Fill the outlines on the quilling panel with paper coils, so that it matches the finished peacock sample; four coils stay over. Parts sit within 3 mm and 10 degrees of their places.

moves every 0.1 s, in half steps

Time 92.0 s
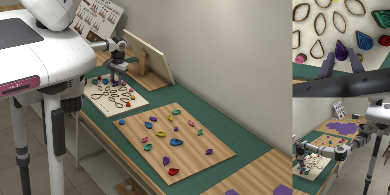C534 R488758661500600500411500546034e415698608

hold
R501496498
R501486496
R504476487500502500508
R508468471
R517468449500504500500
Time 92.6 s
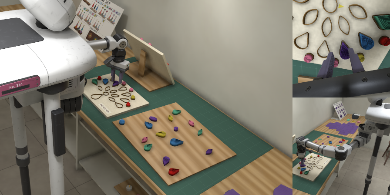C534 R490753657500600500412500547034e414696608

R526472424500506500500e485494494
R532480401500508500500
R537488384498508499500
R540492374498510499500
R544496369500510500500
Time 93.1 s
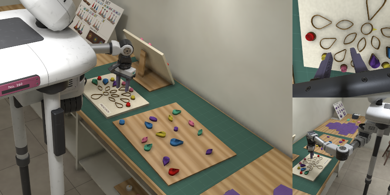C534 R499749630500600500415500553042e411694606

R544500369500510500500
R544502369498508499500
R544502369498508499500e539504515
R544500369498508501500e553504519
R544500369498510501500e567504519
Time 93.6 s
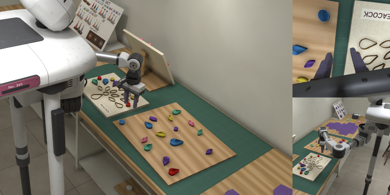C534 R510749597500600500420499559042e419694609

R544500369498510499500e576502520
R544500369498510499500e589498517
R543500371498508499500e602500515
R543502371500508500500
R544504369500510500500
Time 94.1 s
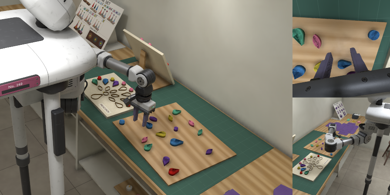C534 R521749563499600501425499566042e443693613

R541508377498510499500
R535512391498508499500
R529514415499506498500
R520516437499506498500
R514516458498506499500
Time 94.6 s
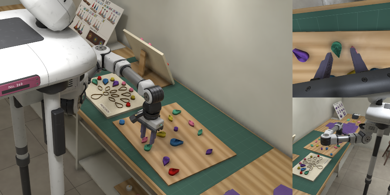C534 R529753540500600500429500571042e470693610

R509514477
R505510491
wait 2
R500500500
hold
R500506500
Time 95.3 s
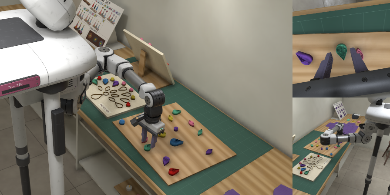C534 R530754538500600500430500571042e474695609

R499514502e501512498
R499520502e498520499
R499520502e498516499
R500516500
R500514500
